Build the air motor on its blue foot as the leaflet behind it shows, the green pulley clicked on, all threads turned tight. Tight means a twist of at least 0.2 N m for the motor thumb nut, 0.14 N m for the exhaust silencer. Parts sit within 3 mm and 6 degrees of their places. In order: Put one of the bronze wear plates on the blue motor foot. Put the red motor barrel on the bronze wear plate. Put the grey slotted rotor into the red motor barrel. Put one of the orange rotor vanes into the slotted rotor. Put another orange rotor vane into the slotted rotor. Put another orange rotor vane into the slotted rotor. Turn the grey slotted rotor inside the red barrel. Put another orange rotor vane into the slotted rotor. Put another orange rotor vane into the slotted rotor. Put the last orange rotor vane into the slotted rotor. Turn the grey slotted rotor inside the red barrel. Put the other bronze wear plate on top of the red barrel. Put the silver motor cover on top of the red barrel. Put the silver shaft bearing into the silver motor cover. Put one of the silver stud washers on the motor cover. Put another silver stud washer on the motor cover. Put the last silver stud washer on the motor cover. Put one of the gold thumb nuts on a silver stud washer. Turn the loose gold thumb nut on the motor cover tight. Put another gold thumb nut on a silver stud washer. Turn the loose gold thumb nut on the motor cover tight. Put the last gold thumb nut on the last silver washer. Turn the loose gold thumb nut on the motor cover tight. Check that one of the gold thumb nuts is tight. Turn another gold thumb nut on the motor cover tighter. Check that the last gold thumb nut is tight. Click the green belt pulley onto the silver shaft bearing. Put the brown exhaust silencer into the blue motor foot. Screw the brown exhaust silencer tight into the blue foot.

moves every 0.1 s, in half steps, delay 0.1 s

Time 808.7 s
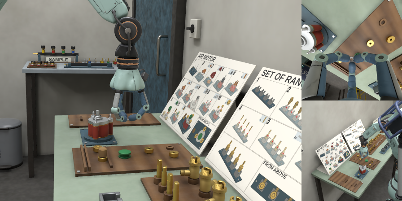C513 R484571495501600500554499416011t500486633i511507632m489507632e423449493

R411504562501460502500
R419506555501472502500
R441508541501484502500
R463508527
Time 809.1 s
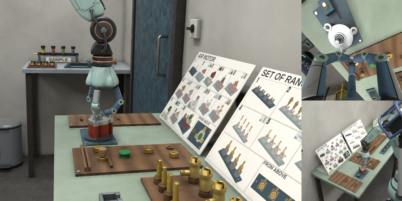C513 R466572508500600500574500433011t500486633i511507632m489507632e412443497

R482506513501498502500
R493504504
hold
hold
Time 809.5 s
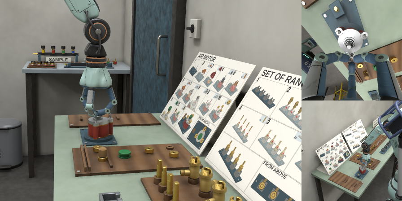C513 R462573510500600500576500435011t500486633i511507632m489507632e410442498

R502502499503500501500i499497499
R502506499506500501500
R502508499
R500510500
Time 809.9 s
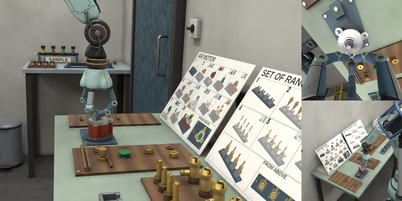C513 R462574510499600503576502435011t500486633i511507632m489507632e411443498

R501510502
R501510502
R500512500
R500514500
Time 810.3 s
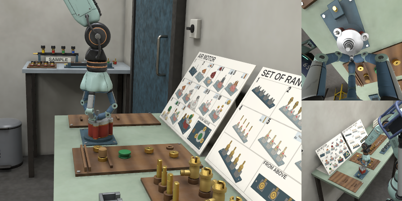C513 R463576510499600503576502435011t500486633i511507632m489507632e413443498

R500512500
R500508500
R500504500
R500502500
